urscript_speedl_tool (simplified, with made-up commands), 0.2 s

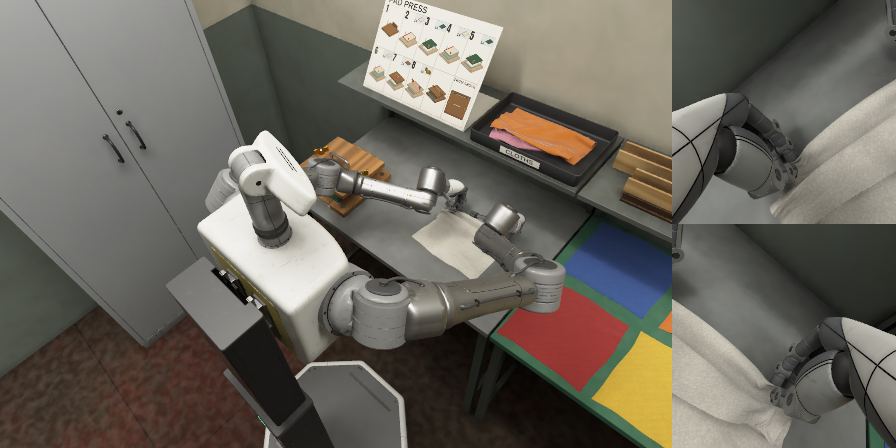R 382 1254 937, -3 100 -2, 66 4 75, 0, tips 18 46 132, 25 60 134, 7 58 134, -11 45 61. L 246 1255 1079, -1 100 -2, -77 -2 -63, 0, tips 18 -46 132, 25 -60 134, 6 -58 134, -11 -46 61. Base. Camera 2050, -10 76 64, 99 14 0

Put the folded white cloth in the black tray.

right: speedl(in_tool([0.000, 0.000, 0.000, 0.00, 0.00, 0.00]), a=5)
right: rq_move(255)
right: set_thumb([0.000, -0.002, 0.000])
right: set_index([0.000, 0.000, 0.000])
right: set_middle([0.000, 0.000, 0.000])
right: set_ring([0.000, 0.000, 0.000])
left: speedl(in_tool([0.000, 0.000, 0.000, 0.00, 0.00, 0.00]), a=5)
left: rq_move(255)
left: set_thumb([0.000, 0.000, 0.000])
left: set_index([0.000, 0.000, 0.000])
left: set_middle([0.003, 0.005, 0.002])
left: set_ring([0.000, -0.005, -0.003])
set_base([0.000, 0.000, 0.00])
